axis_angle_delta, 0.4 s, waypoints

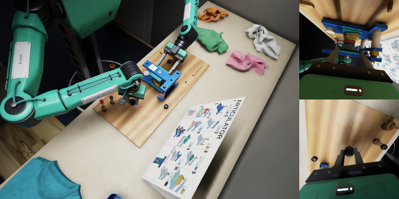R 524 -184 862, 1 0 -100, -88 -48 -1, 30. L 535 40 909, 1 -88 -47, 100 1 0, 65. Base. Camera 805 -488 1612, -26 42 -87, 77 63 7

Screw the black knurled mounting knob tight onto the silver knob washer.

right position: 0.5 11.6 7.5; rotation: 0.00 0.01 1.00 25.3; gripper: 0.0
left position: 0.0 0.1 0.0; rotation: -0.95 0.29 -0.08 0.1; gripper: 5.5
base: 0.0 0.0 0.0
